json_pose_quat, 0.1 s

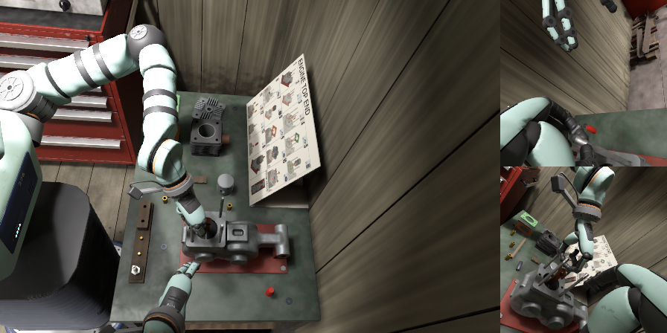R 475 -184 1081, 7 20 -98, 37 91 21, 81, tips 13 -10 103, 18 89 104, 3 90 105. L 488 -31 1020, 2 -2 -100, -73 68 -3, 0, tips 14 -31 90, 16 -47 91, 5 -37 53. Base. Camera 512 -331 1797, 12 51 -85, 99 -2 13
{"right": {"position": [0.475, -0.184, 1.081], "rotation": [0.018, 0.189, 0.976, 0.104], "gripper": 0.081, "thumb": [0.013, -0.010, 0.103], "index": [0.018, 0.089, 0.104], "middle": [0.003, 0.090, 0.105]}, "left": {"position": [0.488, -0.031, 1.020], "rotation": [0.005, -0.397, 0.918, -0.013], "gripper": 0.000, "thumb": [0.014, -0.031, 0.090], "index": [0.016, -0.047, 0.091], "middle": [0.005, -0.037, 0.053]}, "base": [0.000, 0.000, 0.000]}

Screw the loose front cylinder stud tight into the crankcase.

{"left": {"position": [0.487, -0.033, 1.019], "rotation": [0.001, -0.146, 0.989, -0.018], "thumb": [0.016, -0.043, 0.083], "index": [0.018, -0.034, 0.083]}}
